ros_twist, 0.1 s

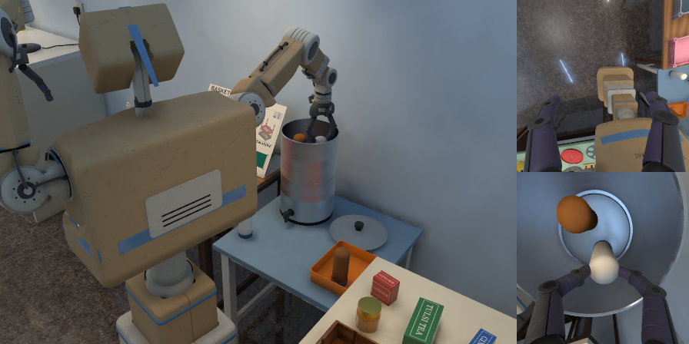R 164 -749 338, -1 1 -100, -34 -94 0, 36, tips 0 -24 145, 0 29 146. L 379 156 660, 0 0 -100, 0 -100 0, 126, tips 0 75 146, 0 -74 147. Base. Camera -886 450 1145, 65 -56 -51, -65 -76 0

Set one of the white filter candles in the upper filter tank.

right_twist: {linear: {x: -0.002, y: 0.001, z: -0.035}, angular: {x: 0.00, y: 0.00, z: 0.00}}
right_gripper: {position: 0.022}
right_thumb: {thumb_x: 0.000, thumb_y: 0.000, thumb_z: 0.000}
right_index: {index_x: 0.000, index_y: 0.000, index_z: 0.000}
left_twist: {linear: {x: 0.000, y: 0.000, z: 0.000}, angular: {x: 0.00, y: 0.00, z: 0.00}}
left_gripper: {position: 0.126}
left_thumb: {thumb_x: 0.000, thumb_y: 0.000, thumb_z: 0.000}
left_index: {index_x: 0.000, index_y: 0.000, index_z: 0.000}
cmd_vel: {linear: {x: 0.000, y: 0.000}, angular: {z: 0.00}}
